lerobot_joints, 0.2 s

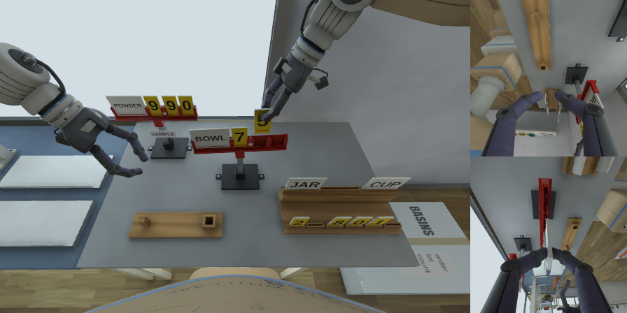R joints 110 11 -108 63 -64 42 -28, 474 -71 316, -8 43 -90, -100 -2 8, 0, tips 0 -7 145, 0 7 146. L joints 113 55 -110 114 -57 30 -23, 347 218 281, -8 -50 -86, 100 -3 -8, 20, tips 0 19 146, 0 -18 146. Torso joints 567. Base. Head 0 53. Camera 93 2 648, 60 0 -80, 0 -100 0
{"right_j1.pos": 110.2, "right_j2.pos": 11.0, "right_j3.pos": -108.4, "right_j4.pos": 63.5, "right_j5.pos": -63.6, "right_j6.pos": 41.9, "right_j7.pos": -27.6, "right_grip.pos": 0, "right_thumb_x.pos": 0.0, "right_thumb_y.pos": -7.2, "right_thumb_z.pos": 144.7, "right_index_x.pos": 0.0, "right_index_y.pos": 7.4, "right_index_z.pos": 145.8, "left_j1.pos": 113.2, "left_j2.pos": 54.7, "left_j3.pos": -110.2, "left_j4.pos": 113.9, "left_j5.pos": -57.3, "left_j6.pos": 29.7, "left_j7.pos": -23.4, "left_grip.pos": 16, "left_thumb_x.pos": 0.0, "left_thumb_y.pos": 18.5, "left_thumb_z.pos": 146.2, "left_index_x.pos": 0.0, "left_index_y.pos": -17.9, "left_index_z.pos": 146.2, "t1.pos": 567.1, "forward.pos": 0.0, "left.pos": 0.0, "turn_left.pos": 0.0, "pan.pos": -0.1, "tilt.pos": 53.1}

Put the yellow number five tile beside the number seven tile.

{"right_j1.pos": 109.5, "right_j2.pos": 9.8, "right_j3.pos": -108.7, "right_j4.pos": 62.0, "right_j5.pos": -62.9, "right_j6.pos": 41.6, "right_j7.pos": -27.6, "right_grip.pos": 0, "right_thumb_x.pos": 0.0, "right_thumb_y.pos": 18.8, "right_thumb_z.pos": 127.9, "right_index_x.pos": 0.0, "right_index_y.pos": -31.5, "right_index_z.pos": 117.1, "left_j1.pos": 113.2, "left_j2.pos": 54.7, "left_j3.pos": -110.2, "left_j4.pos": 113.9, "left_j5.pos": -57.3, "left_j6.pos": 29.7, "left_j7.pos": -23.4, "left_grip.pos": 16, "left_thumb_x.pos": 0.0, "left_thumb_y.pos": 18.5, "left_thumb_z.pos": 146.3, "left_index_x.pos": 0.0, "left_index_y.pos": -18.0, "left_index_z.pos": 146.2, "t1.pos": 567.1, "forward.pos": 0.0, "left.pos": 0.0, "turn_left.pos": 0.0, "pan.pos": 0.0, "tilt.pos": 53.1}
